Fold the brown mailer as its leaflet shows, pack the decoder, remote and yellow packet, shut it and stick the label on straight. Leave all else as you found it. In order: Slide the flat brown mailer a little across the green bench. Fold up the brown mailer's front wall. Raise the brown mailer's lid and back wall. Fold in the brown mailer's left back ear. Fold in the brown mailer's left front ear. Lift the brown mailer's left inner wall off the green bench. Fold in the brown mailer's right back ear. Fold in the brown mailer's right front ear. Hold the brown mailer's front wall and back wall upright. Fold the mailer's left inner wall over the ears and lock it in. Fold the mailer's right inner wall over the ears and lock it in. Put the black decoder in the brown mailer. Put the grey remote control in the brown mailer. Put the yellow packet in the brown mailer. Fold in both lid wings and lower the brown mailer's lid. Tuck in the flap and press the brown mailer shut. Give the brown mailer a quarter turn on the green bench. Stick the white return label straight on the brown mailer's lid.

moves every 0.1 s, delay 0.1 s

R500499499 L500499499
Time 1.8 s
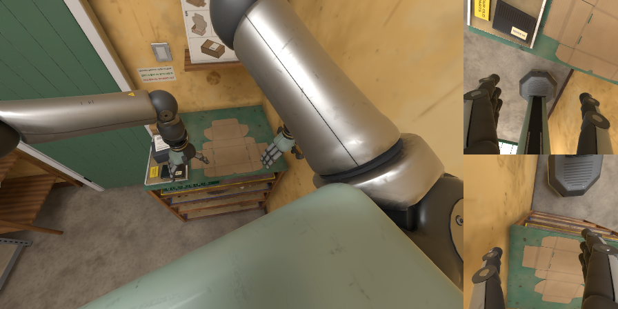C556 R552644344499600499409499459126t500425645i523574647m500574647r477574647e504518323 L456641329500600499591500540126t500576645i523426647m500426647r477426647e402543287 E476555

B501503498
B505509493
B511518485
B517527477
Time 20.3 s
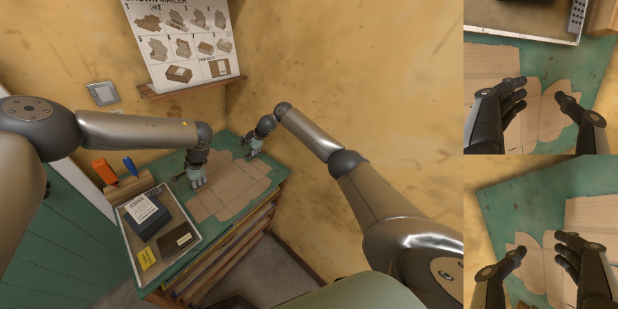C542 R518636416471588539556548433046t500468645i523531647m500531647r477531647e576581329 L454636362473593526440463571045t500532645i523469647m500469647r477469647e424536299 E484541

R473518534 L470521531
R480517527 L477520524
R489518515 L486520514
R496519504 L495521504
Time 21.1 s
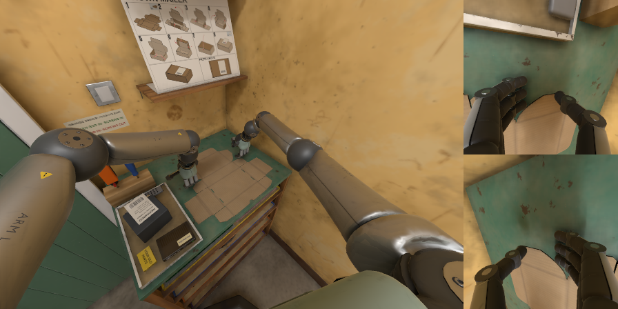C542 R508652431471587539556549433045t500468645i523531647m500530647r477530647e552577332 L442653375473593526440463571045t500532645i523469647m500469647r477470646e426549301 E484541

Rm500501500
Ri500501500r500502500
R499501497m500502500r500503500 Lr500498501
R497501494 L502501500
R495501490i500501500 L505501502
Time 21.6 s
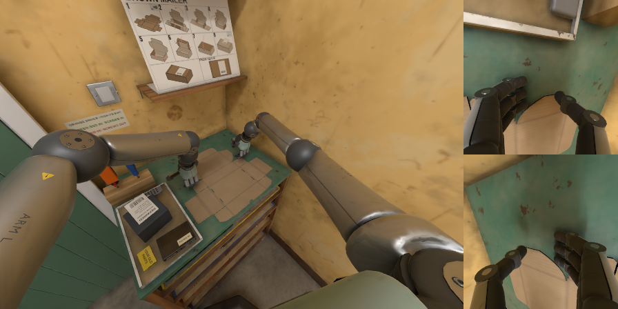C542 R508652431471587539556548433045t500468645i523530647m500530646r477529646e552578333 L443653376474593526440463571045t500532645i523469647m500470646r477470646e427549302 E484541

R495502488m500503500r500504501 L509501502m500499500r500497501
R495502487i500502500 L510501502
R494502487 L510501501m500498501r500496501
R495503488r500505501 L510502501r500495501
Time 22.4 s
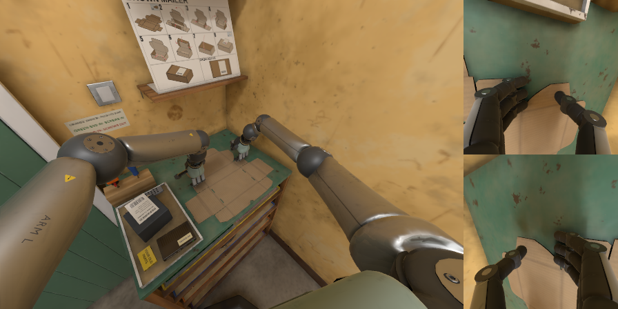C542 R509652425472588538557547432044t500468645i523530646m500530646r477529646e563582331 L453653378474593527440463571044t500532645i523469646m500471647r477471646e437553303 E484541

R527504498498500498500m500505501r500508502 L528502497m500496500
R527503498498500498500 L527501498t500499500i500501500m500499500r500495501
R519500498498500498500r500509502 L519496499499499499500t500496500i500504500m500504500r500498501
R508495499t500501500m500503501r500504501 L508489500499497498500t500492500i500508500m500509500r500499500
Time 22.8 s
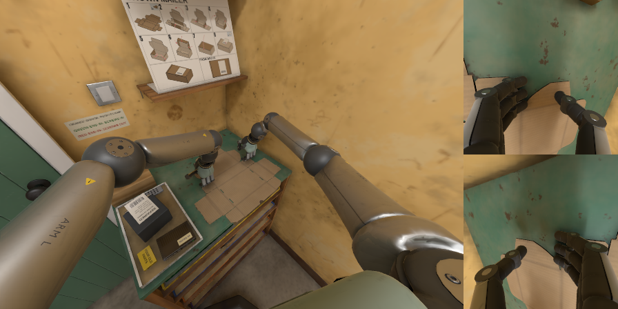C542 R520651425474590535558544431046t500468645i523532646m500531646r477529647e566580331 L464652377474593526440463571043t500531645i523470647m500471647r477469647e445555303 E484541

R501491493t500504500i500496500m500496500r500497500 L505486499499492495500t500489500i500510500m500512500
R499489484t500505500m500495500r500494499 L508488495499488490500t500488500i500512500m500511500
R502489475501500500500m500495499 L512492492498486488500t500498500i500501500m500501500r500503500
R504491469501500501500t500503500i500496500m500496500 L514494492498485488500t500489496i500505498m500505498r500510499
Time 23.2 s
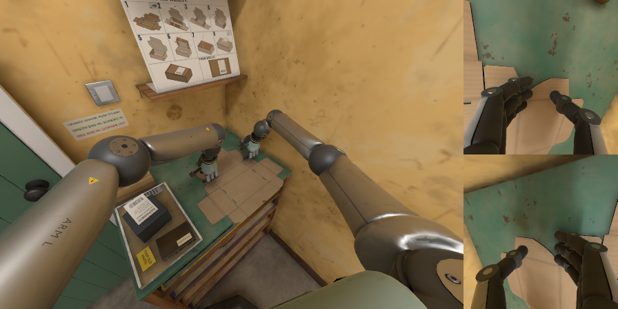C542 R521648420475590535558543431040t500471645i523529646m500529647r477527647e574582328 L467648376480596521428471563022t500521645i523481647m500482647r477470646e444553302 E484541

R506493468t500504499i500498500r500498500 L514495493498485488500t500498500i500502500m500502500r500501500
R506495468500499501500t500500501i500500501m500500501r500500501 L513496493498485488500t500496500i500504500m500504500r500502500
R505496468500499501500t500501500i500498500m500499500r500499500e523511486 L512497493498485488500i500503501m500502501r500503501
R505496468t500506498i500496499m500496499r500497499 L513498493498485488500t500499501r500508501
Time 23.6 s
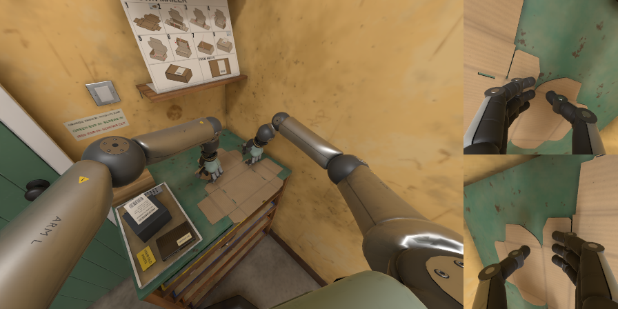C542 R523646407474589537558545432036t500473645i523527647m500527647r477526647e587587322 L474647374493599515411487545015t500517644i523483646m500484646r477474646e441554303 E484541

R507497468500500501500t500501500i500498500m500498500r500499500 L513497493498485488500t500501500i500500501
R507498468500500502500 L513498493497486488500t500489496i500506498m500506498r500505498
R507499468m500501500 L513498493497486488500t500500501i500501500m500499500r500502500
R507498468500499501500t500498501r500501500 L513498493498485488500t500501501m500499500r500504500
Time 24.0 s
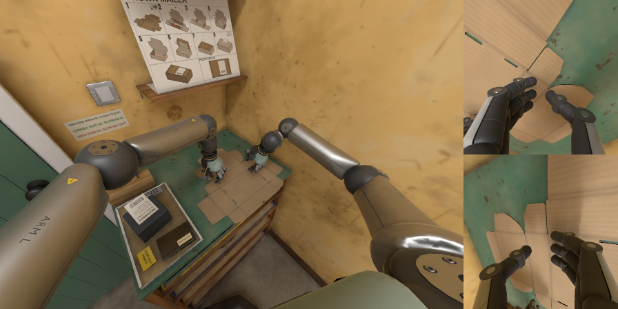C542 R526645394472589537557546432032t500475645i523525647m500525647r477525647e598590315 L480646372508599511403505524008t500513643i523487646m500487646r477482646e436557303 E484541

R507499468 L512499493498485488500i500498501
R507500468500500501500t500499500 L512500493498486488500
R507500468500500501500 L513499493498486487500i500499500r500501500
R508501468 L512500493498485487500
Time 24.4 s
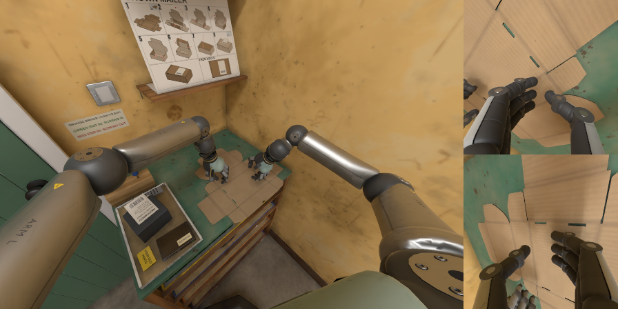C542 R529645380471588538556547432034t500473645i523525647m500525646r477525647e608589308 L487646370523597511403523501013t500516645i523486647m500485646r477485647e427562302 E484541

R507501468500500501500 L512501493498485488500
R507501469 L512501494498485488500
R507502469500499501500 L512501494498485488500
R507502469 L511501494498486488500e484517493
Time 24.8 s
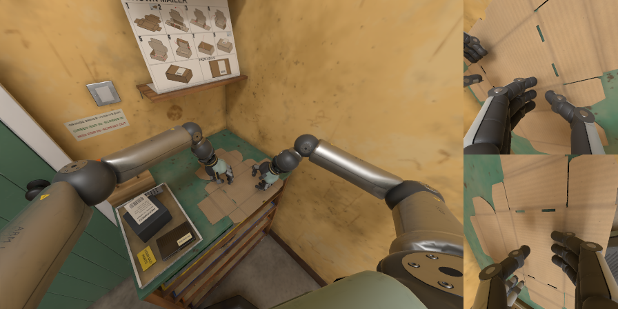C542 R532646365470587538556549433034t500473645i523525647m500525646r477525647e616587300 L493646367539591516412542476013t500516645i523485647m500485646r477485647e419570299 E484541

R507503468500500501500 L511502494498486488500e485519492
R507503468 L511502494498485488500e486522491
R506504468500500501500 L511502493498485488500e486522490
R506504469 L511502493498486488500
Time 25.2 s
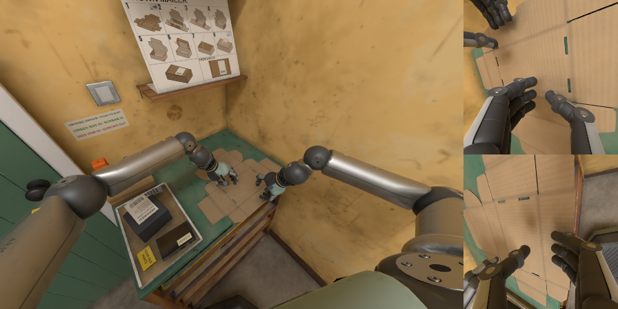C542 R535647354469587538556549433034t500473645i523525647m500525646r477525647e624582292 L498647366549585522426553458013t500516645i523485647m500485646r477485647e412579296 E484541

R505504473 L511503494498485488500
R504503480501500501500 L510504494498485488500
R502501489 L506503496499490491500
R500500495
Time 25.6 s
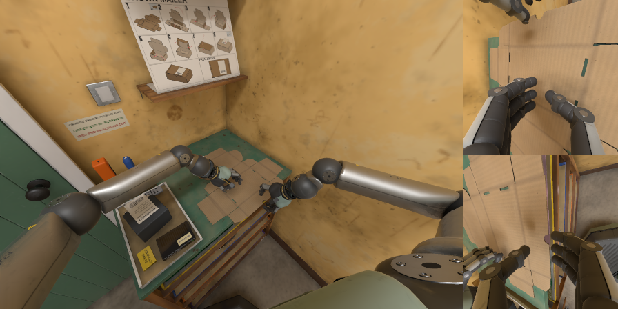C542 R537649344468586539555550434034t500473645i523525647m500525646r477525647e629577287 L503648364557577530447562442013t500516645i523485647m500485646r477485647e407588291 E484541

L500499499
hold
hold
hold
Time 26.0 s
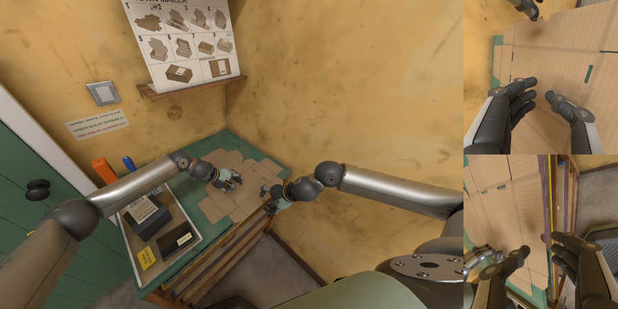C542 R537649343468586539555550434034t500473645i523525647m500525646r477525647e629578287 L503648364558576531449563442013t500516645i523485647m500485646r477485647e407589290 E484541

hold
L500498498
hold
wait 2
R497508500 L496505498
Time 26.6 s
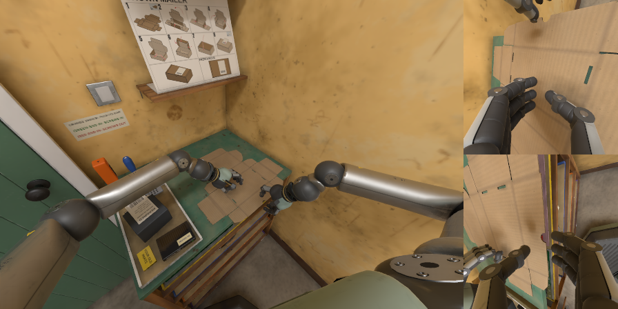C542 R537649343468586539555550434034t500473645i523525647m500525646r477525647e629578287 L503648364558576531449563442013t500516645i523485647m500485646r477485647e407588290 E484541

R493517501 L494510498
R491519502 L494511498
R491515503 L496508498
R491510505 L498507498
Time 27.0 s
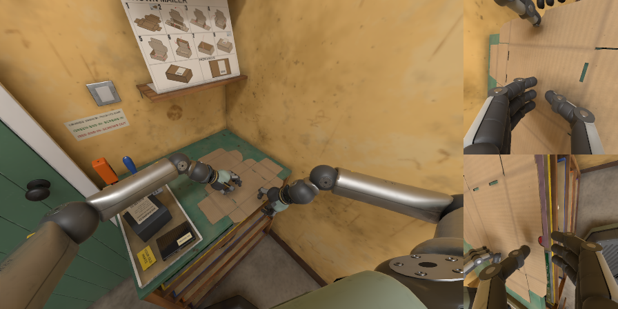C542 R534656345468586539555550434034t500473645i523525647m500525646r477525647e626584288 L502652363558576531449563442013t500516645i523485647m500485646r477485647e406591289 E484541

R491504508 L499508499
R490501510 L499509499t500503501
R490499511 L499510500t500506502
R494492507 L500509500t500508504
